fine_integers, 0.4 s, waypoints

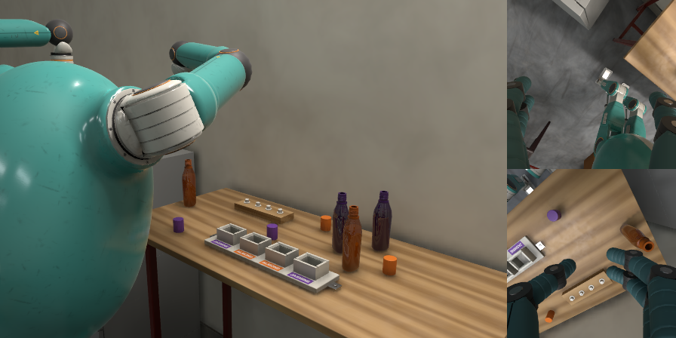R 472 168 240, 0 0 -100, 58 82 0, 34, tips 0 -26 145, 12 25 147, -12 25 147. L 258 429 296, -1 0 -100, 49 -87 -1, 126, tips 0 75 145, 12 -74 147, -12 -74 147. Base. Camera -404 -823 501, 74 62 -26, 65 -76 0
47167,16816,23978,-9541,-29890,51,3377,0,-2623,14541,1152,2465,14664,-1152,2464,14664,25842,42944,29645,-30339,-8020,132,12610,0,7514,14544,1152,-7402,14656,-1151,-7403,14656,0,0,0

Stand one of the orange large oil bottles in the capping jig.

47134,16816,23990,-9542,-29894,59,3415,0,-2653,14564,1152,2502,14672,-1151,2502,14672,25810,42942,29650,-30345,-8021,128,12610,0,7514,14544,1152,-7403,14656,-1151,-7403,14656,3494,5940,-384
